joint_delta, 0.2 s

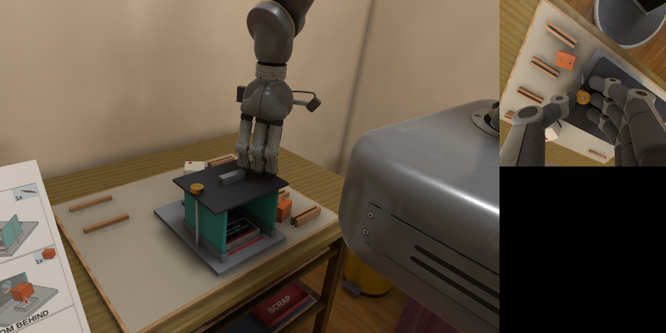R joints 33 43 26 116 -47 34 -112, 526 -89 177, 0 0 -100, -57 82 0, 20, tips 0 -22 176, 30 18 177, 0 22 178, -30 19 177. Torso joints 977. Base. Camera 19 363 504, 69 -57 -45, -61 -79 7

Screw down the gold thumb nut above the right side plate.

R454485446503575475723484t500512495i500497498m500492497r500496498 B500500500
